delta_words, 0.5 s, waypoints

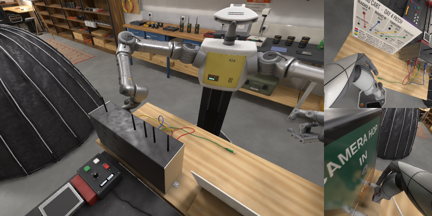R -231 668 654, -4 90 -44, -76 25 59, 0, tips 18 40 122, 19 61 123, 7 48 68, -11 47 60. L 420 392 371, -54 49 69, 13 -76 64, 13, tips 16 -30 122, 18 -72 124, 6 -46 80, -11 -43 71. Base. Camera 1576, -2 64 77, 100 3 0

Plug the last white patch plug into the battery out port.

R left 8 up 1 near 9 tipaway 0t506524488i505478487m500500500r500499500 L right 0 tipaway 0 close 1t500500500i500500500m500500500r500500500 B500500500
